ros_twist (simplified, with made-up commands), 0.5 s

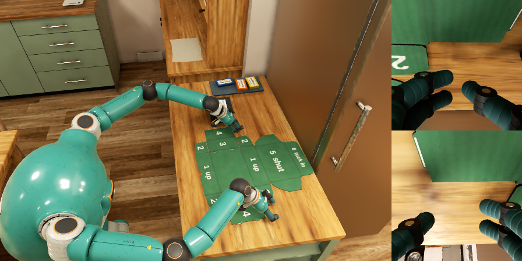R 783 -134 877, 62 3 -78, -5 100 -1, 45, tips 0 -31 145, 12 30 146, -12 30 146. L 756 319 897, 60 14 -78, -11 99 8, 8, tips 0 14 145, 12 -12 146, -12 -12 146. Base. Camera 436 -673 1898, 8 70 -71, 99 -14 -3

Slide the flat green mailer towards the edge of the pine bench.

right_twist: {linear: {x: 0.000, y: 0.001, z: -0.012}, angular: {x: 0.00, y: 0.00, z: 0.00}}
right_gripper: {position: 0.045}
right_thumb: {thumb_x: 0.000, thumb_y: 0.000, thumb_z: 0.000}
right_index: {index_x: 0.000, index_y: 0.000, index_z: 0.000}
right_middle: {middle_x: 0.000, middle_y: 0.000, middle_z: 0.000}
left_twist: {linear: {x: -0.002, y: -0.003, z: -0.046}, angular: {x: 0.00, y: 0.00, z: 0.00}}
left_gripper: {position: 0.010}
left_thumb: {thumb_x: 0.000, thumb_y: 0.000, thumb_z: 0.000}
left_index: {index_x: 0.000, index_y: 0.000, index_z: 0.000}
left_middle: {middle_x: 0.000, middle_y: 0.000, middle_z: 0.000}
cmd_vel: {linear: {x: 0.000, y: 0.000}, angular: {z: 0.000}}
